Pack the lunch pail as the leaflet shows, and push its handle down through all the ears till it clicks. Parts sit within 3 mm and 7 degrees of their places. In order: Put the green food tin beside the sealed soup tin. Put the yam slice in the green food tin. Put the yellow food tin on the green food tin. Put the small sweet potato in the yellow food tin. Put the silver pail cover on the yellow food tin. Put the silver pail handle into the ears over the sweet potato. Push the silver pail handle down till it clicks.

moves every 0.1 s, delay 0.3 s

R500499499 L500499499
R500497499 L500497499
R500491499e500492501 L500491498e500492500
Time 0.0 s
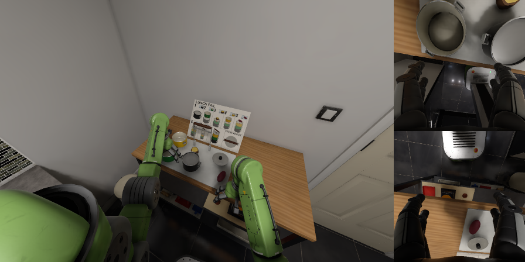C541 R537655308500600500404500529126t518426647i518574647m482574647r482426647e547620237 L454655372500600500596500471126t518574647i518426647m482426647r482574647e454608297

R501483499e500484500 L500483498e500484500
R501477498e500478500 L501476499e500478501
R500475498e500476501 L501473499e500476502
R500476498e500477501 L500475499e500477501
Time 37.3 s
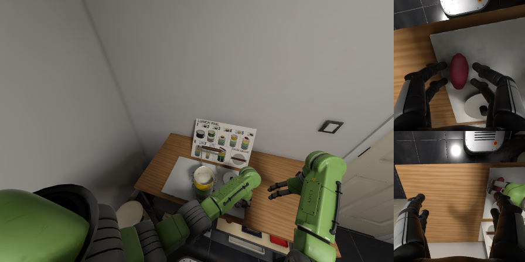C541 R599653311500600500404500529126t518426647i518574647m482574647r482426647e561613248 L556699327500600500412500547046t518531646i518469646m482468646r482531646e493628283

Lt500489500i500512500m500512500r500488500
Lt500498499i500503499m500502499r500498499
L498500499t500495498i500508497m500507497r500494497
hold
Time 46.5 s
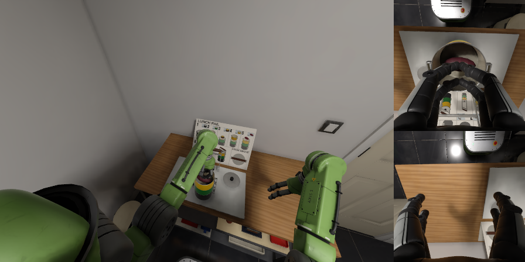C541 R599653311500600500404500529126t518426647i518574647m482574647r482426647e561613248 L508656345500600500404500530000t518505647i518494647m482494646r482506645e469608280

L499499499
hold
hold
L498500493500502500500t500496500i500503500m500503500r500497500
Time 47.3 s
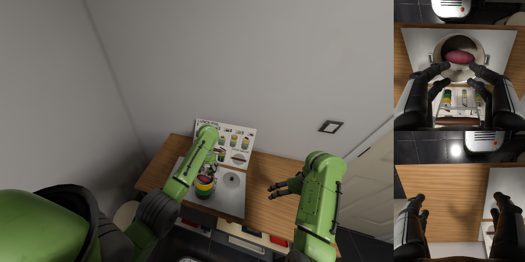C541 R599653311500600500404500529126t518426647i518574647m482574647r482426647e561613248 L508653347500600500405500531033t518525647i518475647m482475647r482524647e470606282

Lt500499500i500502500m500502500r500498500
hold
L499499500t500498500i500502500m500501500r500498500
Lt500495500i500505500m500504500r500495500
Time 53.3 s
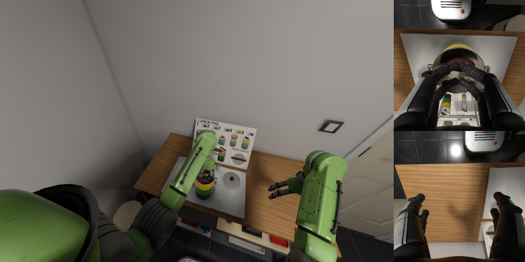C541 R599652311500600500404500529126t518426647i518574647m482574647r482426647e561612248 L507657342500600500404500529000t519506647i518493648m482492647r482506647e468613277

L499507499
Lt500493497i500509496m500507497r500493497
L499504499t500490496i500514494m500511495r500488495
Lt500489495i500515493m500513494r500487494
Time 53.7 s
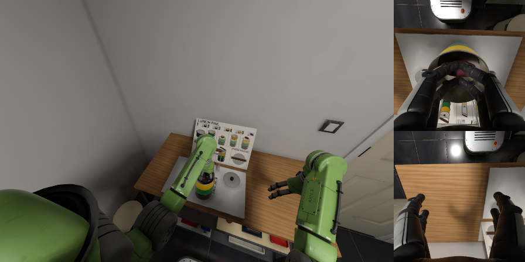C541 R599652311500600500404500529126t518426647i518574647m482574647r482426647e561612248 L507661342500600500404500530000t519505647i518493647m482493646r482505647e468615277

hold
hold
L500502499
L501501499
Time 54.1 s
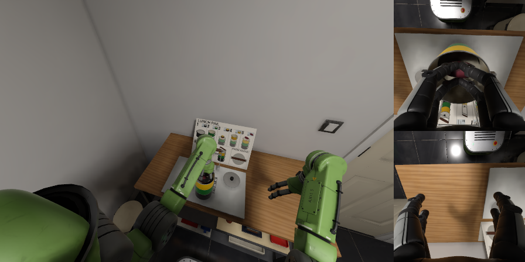C541 R599652311500600500404500529126t518426647i518574647m482574647r482426647e561612248 L507662342500600500404500530000t519505647i518494647m482493646r482504646e468616278

L504501499
L505501499
L503501499
L500501499
L497501500
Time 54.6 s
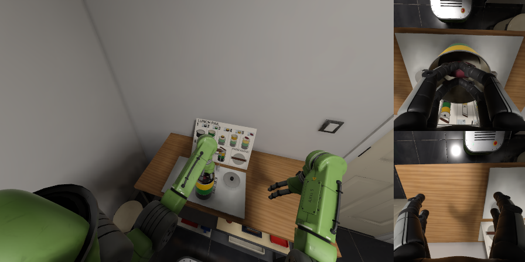C541 R599652311500600500404500529126t518426647i518574647m482574647r482426647e562612248 L508662342500600500404500529000t519505647i518494647m482493646r482504646e468615278

L496501501
L496501502
L496501501
hold
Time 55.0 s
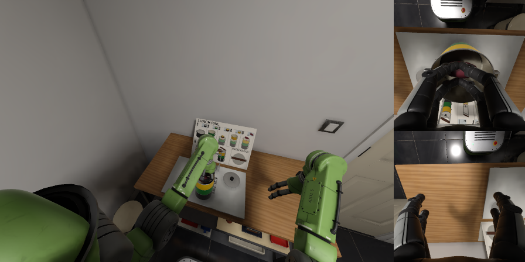C541 R599652311500600500404500529126t518426647i518574647m482574647r482426647e561612248 L508662342500600500404500530000t519505647i518494647m482493646r482504646e468615278

L498500499
L498498499
L498494499
L500486500t500491496i500514494m500511495r500489495e502496504
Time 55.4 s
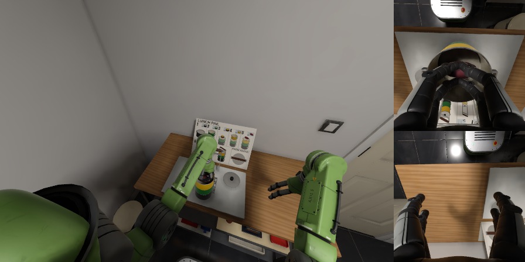C541 R599652311500600500404500529126t518426647i518574647m482574647r482426647e561612248 L507662343500600500404500529000t519505647i518494647m482493646r482504646e468615278

L501479502t500491495i500514493
L503480508t500498497i500507496m500505497r500496497
L504485513t500511500i500492499m500492500r500510500
L503491510t500519500i500482500m500483501r500519501
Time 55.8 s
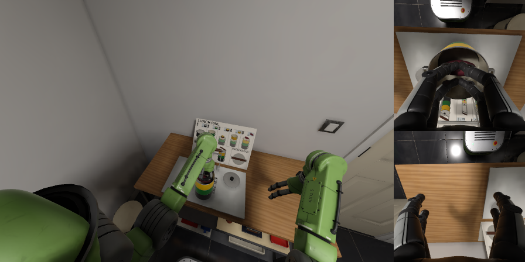C541 R599652311500600500404500529126t518426647i518574647m482574647r482426647e561612248 L507659343500600500404500529000t519505647i518494647m482493646r482504646e468614278

L501496505t500518501i500481501m500483501r500519501
Lt500511500
Li500494500
hold
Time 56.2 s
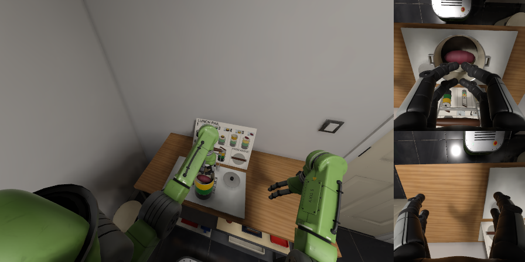C541 R599652311500600500404500529126t518426647i518574647m482574647r482426647e561612247 L509652347500600500404500529018t519518647i518484646m482484646r482516647e471609283

hold
L504491500501501500500
L511484503501503499500
L525490507502507498500
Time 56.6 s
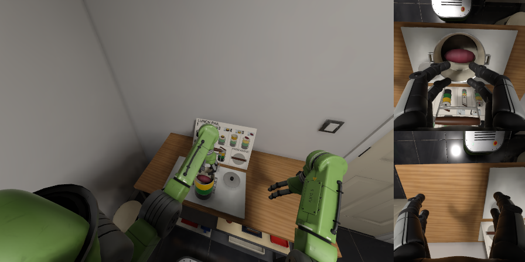C541 R599652311500600500404500529126t518426647i518574647m482574647r482426647e561612248 L509652348500600500404500529034t519525647i518475647m482475647r482525647e471610283

L538502511503510497500
L544508513504511497500
L546509514505512497500
L547509513505512496500
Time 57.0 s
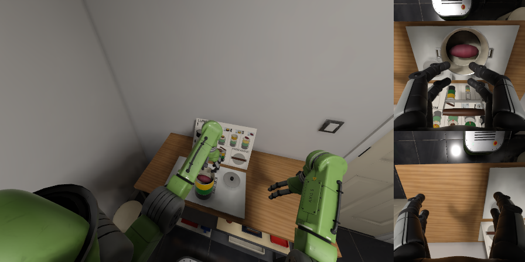C541 R599652311500600500404500529126t518426647i518574647m482574647r482426647e562612248 L515648350501600502406501535034t519525647i518475647m482475647r482525647e474607286

L547510513505512496500
L545514513506512496500
L542519512507513496500
L534529510507514497500
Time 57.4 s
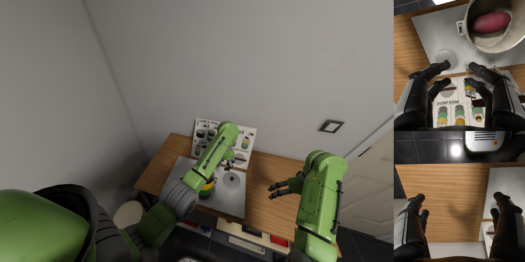C541 R599652311500600500404500529126t518426647i518574647m482574647r482426647e561612247 L534652356506600506414502550034t519525647i518475647m482475647r482525647e484609293

L526538507508514497500
L515543504508513496500
L505543501507512497500
L500535499505509498500
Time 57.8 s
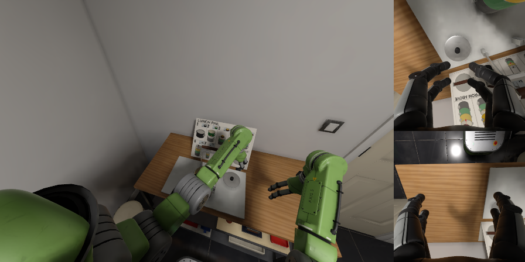C541 R599652311500600500404500529126t518426647i518574647m482574647r482426647e561612247 L553661361511599512425500566034t519525647i518475647m482475647r482525647e494610298

L499523499504506498500
L498512499
L498506499
hold
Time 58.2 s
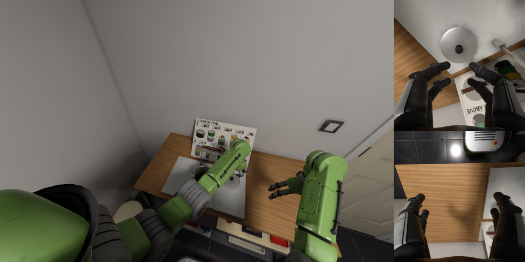C541 R599652311500600500404500529126t518426647i518574647m482574647r482426647e561612247 L557679363516597517438496578034t519525647i518475647m482475647r482525647e494619296

hold
hold
L498509500
L498519500
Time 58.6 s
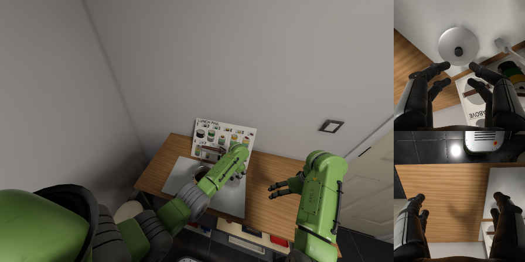C541 R599652311500600500404500529126t518426647i518574647m482574647r482426647e561612247 L558682363518597519439495579034t519525647i518475647m482475647r482525647e493621295

L498524499
L498523500
L499521500
L499517499
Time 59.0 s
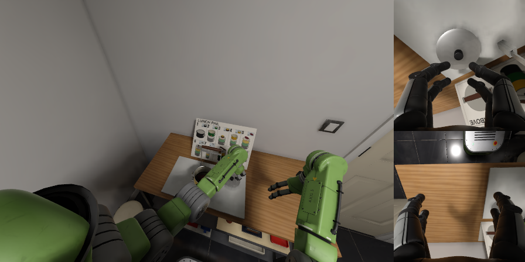C541 R599652311500600500404500529126t518426647i518574647m482574647r482426647e561612247 L557689363517597519439495579034t519525647i518475647m482475647r482525647e493622296

L499509499
hold
hold
Lt500497500i500502501m500503500r500497500
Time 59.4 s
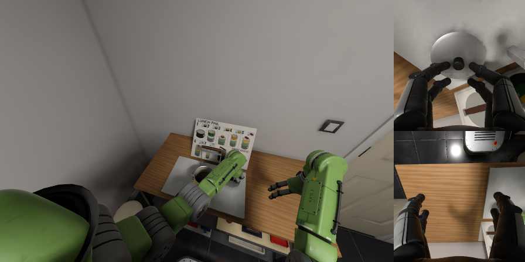C541 R599652311500600500404500529126t518426647i518574647m482574647r482426647e561612247 L557696363518597519439496579033t519525647i518475646m482475647r482525647e494623296

Lt500495500i500504501m500505500r500495500
Lt500495500m500505500r500495500
Lt500495500i500505500m500505500r500495500
Lt500495500i500505500m500505500r500495500
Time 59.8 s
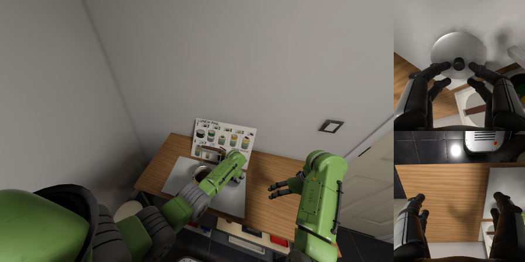C541 R599652311500600500404500529126t518426647i518574647m482574647r482426647e561612248 L558696364518597519439496579032t519524647i518476646m482476647r482524647e494623297

Lt500495500i500505500m500505500r500495500
Lt500495500i500505500m500505500r500495500
Lt500501500i500505500m500505500r500495500
Lt500501500i500501500m500505500r500495500
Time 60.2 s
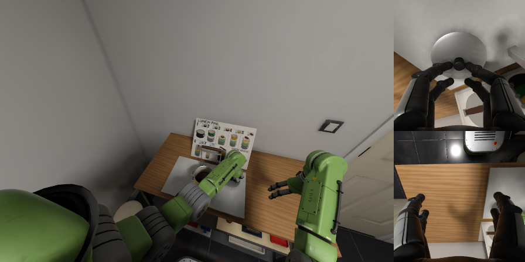C541 R599652311500600500404500529126t518426647i518574647m482574647r482426647e561612248 L558696364518597519439496579021t519517647i518480647m482482647r482518647e494623297

Li500499500m500505500r500495500
Li500499500m500505500r500495500
Lm500505500r500494500
Lm500505500r500494500
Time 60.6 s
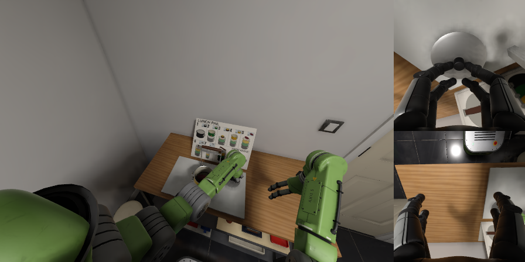C541 R599652311500600500404500529126t518426647i518574647m482574647r482426647e561612248 L558696364518597519439496579019t519517647i518482647m482488647r482512647e494623297

Lt500496498i500503499m500503498r500497498
Lt500493498i500508498m500507496r500493496
Lt500490496i500513495m500512493r500489493
Li500513496
Li500513496r500489495
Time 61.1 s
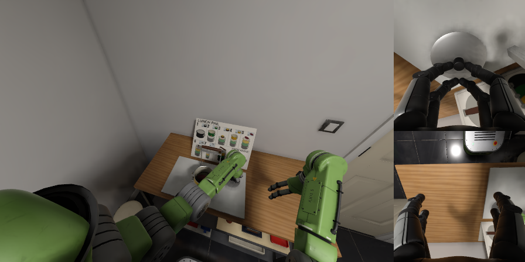C541 R599652311500600500404500529126t518426647i518574647m482574647r482426647e561612248 L558697364518597519439496579017t519515646i518482646m482494645r482506646e494623296

Lm500511495
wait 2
L498488498
L498474498
L499458500
L498448499
L499442499
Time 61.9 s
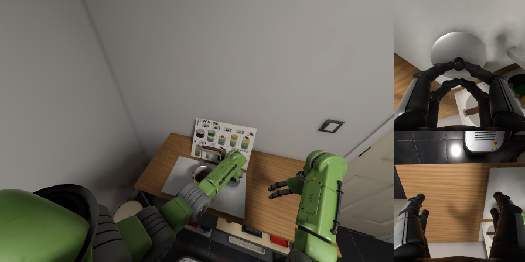C541 R599652311500600500404500529126t518426647i518574647m482574647r482426647e561612247 L557693363518597519439495579016t519515646i518483646m482494645r482506645e493623295

L499442499
L497442499
L492444497
Re501499501 L479452492e492492498
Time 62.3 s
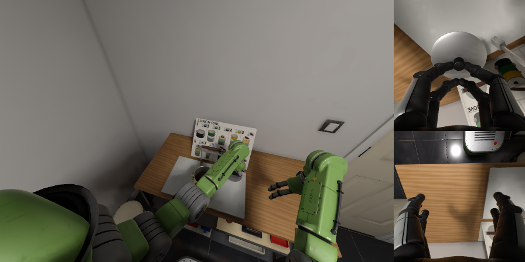C541 R599652311500600500404500529126t518426647i518574647m482574647r482426647e561612247 L557672363518596520439495579016t519515646i518483646m482494645r482506645e493617295

L465461486
L454476482
L448489480
L446497480
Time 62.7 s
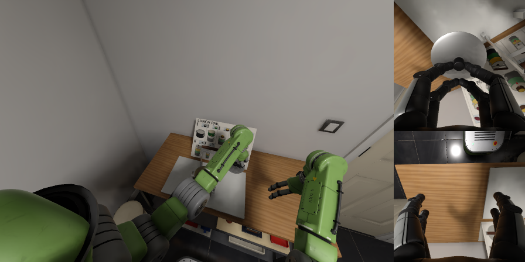C541 R599652311500600500404500529126t518426647i518574647m482574647r482426647e561611247 L553652361518596520439495579016t519515646i518483646m482494645r482506645e491613294

L446499480
L448500480
L452501481
L464503486
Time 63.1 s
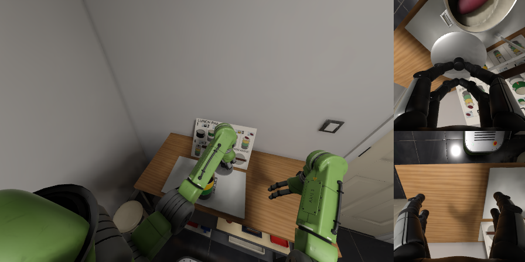C541 R599652311500600500404500529126t518426647i518574647m482574647r482426647e561611247 L533646354519596520439495579016t519515646i518483646m482494645r482506645e478618286

L476504491
L487503495
L495501497
L498500499
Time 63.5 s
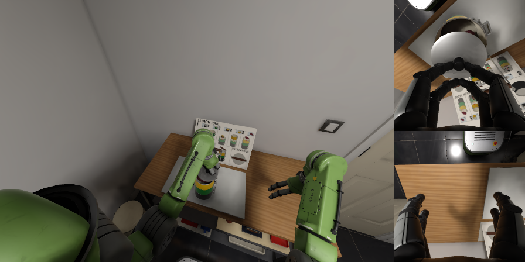C541 R599652311500600500404500529126t518426647i518574647m482574647r482426647e562611248 L514647346519596520439495579016t519515646i518483646m482494645r482506645e466621275

hold
hold
L499499498
L499500498
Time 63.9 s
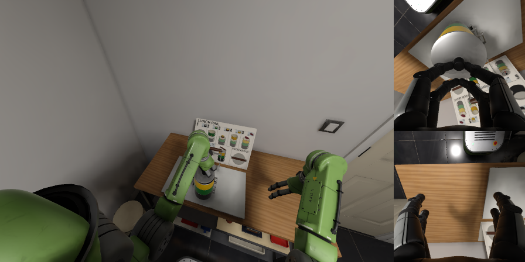C541 R599652311500600500404500529126t518426647i518574647m482574647r482426647e561611248 L510648345518596519439495579016t519515646i518483646m482494645r482506645e465622273

L501503498
L502507498
L501508499
L500506499
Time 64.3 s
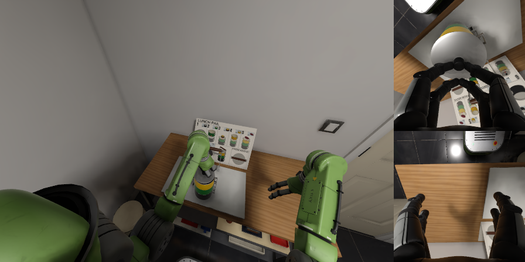C541 R599652311500600500404500529126t518426647i518574647m482574647r482426647e561611248 L510649345518597519439496579016t519515646i518483646m482494645r482506645e465622273

L499503499
hold
L499500499
hold
